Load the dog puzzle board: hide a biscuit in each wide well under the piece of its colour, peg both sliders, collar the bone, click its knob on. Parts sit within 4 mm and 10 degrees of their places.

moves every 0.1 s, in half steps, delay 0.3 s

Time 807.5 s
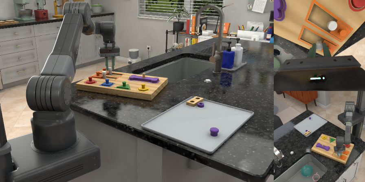C521 R462619650500600500402500478022e438531564

R500498498500500500511
hold
hold
R500498496
R500494496
R500478496
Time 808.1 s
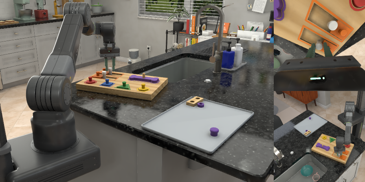C521 R462619650500600500402500478028e438532564

R502462496
R513456485500498500500
R528460470500494500511
R551468451500492500500
R567476436500490500500
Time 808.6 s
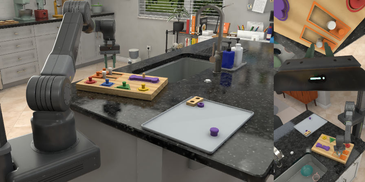C521 R462614649500600500402500478033e438530563

R576484430500488500500
R578490430500488500500
R578494428500488500500
R578496428500488498500
R578498428500490498500
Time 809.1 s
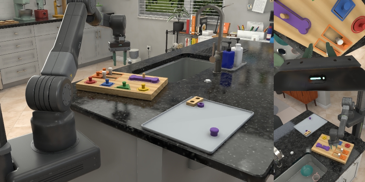C521 R479607635499600500405500469044e445518554

R578498428500490500500
R578498428500488500500
R580498427500488500500
R578498426498488500500
R578498428498488498500
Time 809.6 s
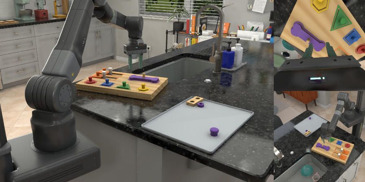C521 R500607615499600501409500459044e456510544

R578498428500488498500
R578498428500488500500
R580498427500490500500
R578498428500490500500
R578498428500488500500
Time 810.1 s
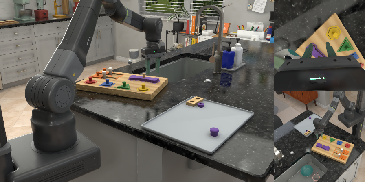C521 R522607595500600500414500448044e466506535

R578498428500488498500
R578498428500488498500
R578500430500488500500
R578506430500488500500
R576514430498490498500
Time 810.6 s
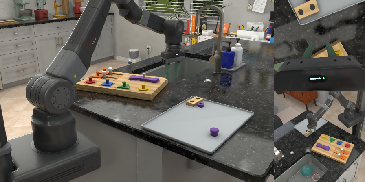C521 R544607576500600500421500439044e478506526

R574524432500490498500
R569538436500490500500
R553554449500492500500
R536564466500494498500
R519554481
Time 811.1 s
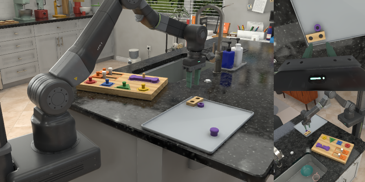C521 R565612557499600500428500431044e490510520

R506538492
R500520498
R498506500500500500500
hold
hold
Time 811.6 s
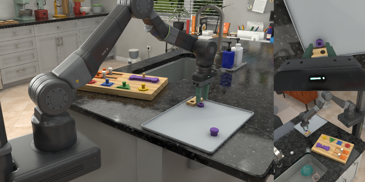C521 R573626550500600500430500428044e500518519

R498498498
hold
R496498498
R496498500
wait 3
R496510500
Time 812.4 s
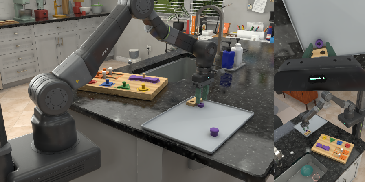C521 R573626550500600500430500428044e500518519

R496520500
R498520500
R498516498
R498510498
R498506498
R500502500
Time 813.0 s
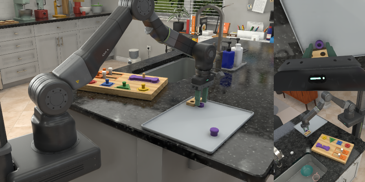C521 R572629550500600500430500428044e501520520

hold
hold
R498498498500500500460
R498498498500500500460
R498498498500500500460
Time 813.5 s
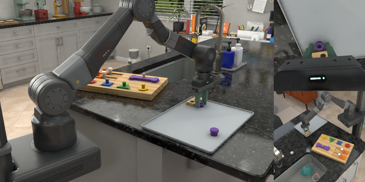C521 R572631550500600500430500428044e501521520

hold
R498498500500500500466
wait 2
R498492498
R498486498
R498478498
R498472500
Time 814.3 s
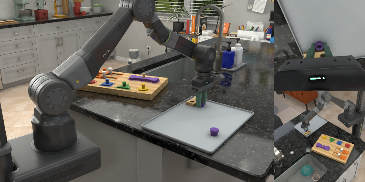C521 R572631550499600500430500428028e501521520

R498474500
R498482500
hold
R498496498
hold
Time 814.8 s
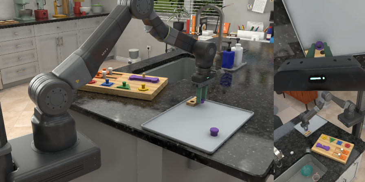C521 R572626550500600500430500428028e500518519

hold
R496476502
R492454506
R475436523500502500500
R458430542500504500500
R443440561500506500500
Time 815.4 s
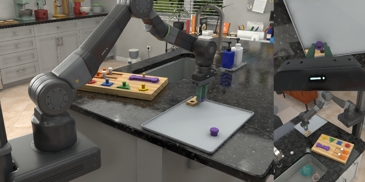C521 R572623550499600500430500428028e499517519

R432460572500508500500
R426478580500508500500
R424486582500508500500
R424494580500508500500
R424498580500508500500
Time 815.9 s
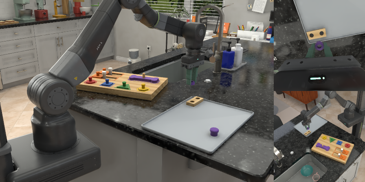C521 R560608563500600500427500432028e488509522

R424498580502508500500
R424498580502508502500
R424500580500508502500
R424500580500508500500
R424500580502508500500
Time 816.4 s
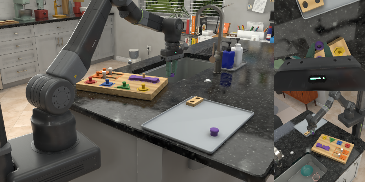C521 R540606587500600500422500438028e476508531

R426504578502508500500
R432512572500506500500
R440516565500506500500
R458518544
R477518521502502502500
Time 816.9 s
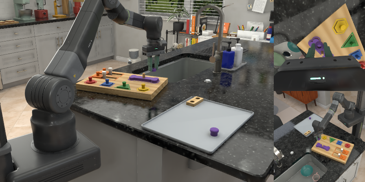C521 R519607610500600500417500444028e467513542

R490512507
R496506500
hold
hold
hold
